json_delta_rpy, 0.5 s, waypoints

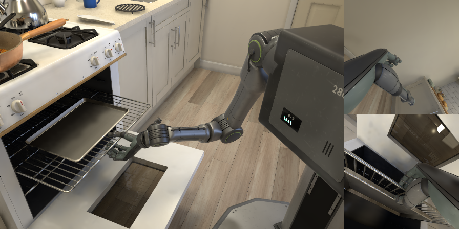R 543 -546 588, 73 -68 4, 3 -3 -100, 30, tips 18 32 148, 25 80 149, 5 80 149, -15 81 144, -33 83 130. L 661 507 894, 93 -37 3, -38 -93 4, 114, tips 18 13 147, 25 -124 148, 5 -124 149, -15 -125 145, -33 -123 122. Camera 663 385 1340, -32 -76 -56, -93 37 3

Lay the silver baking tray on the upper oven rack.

{"right": {"position": {"x": 15.3, "y": -15.2, "z": -0.2}, "rotation": {"roll": 0.0, "pitch": -0.1, "yaw": -2.4}, "grip": 0.27, "thumb": {"thumb_x": 0.3, "thumb_y": -0.7, "thumb_z": 0.1}, "index": {"index_x": 0.0, "index_y": 0.7, "index_z": -0.2}, "middle": {"middle_x": 0.0, "middle_y": 0.5, "middle_z": 0.0}, "ring": {"ring_x": -0.2, "ring_y": 0.7, "ring_z": 0.0}, "little": {"little_x": 0.0, "little_y": -0.2, "little_z": 0.0}}, "left": {"position": {"x": -0.2, "y": 0.3, "z": -0.1}, "rotation": {"roll": 0.0, "pitch": -0.1, "yaw": 0.0}}}
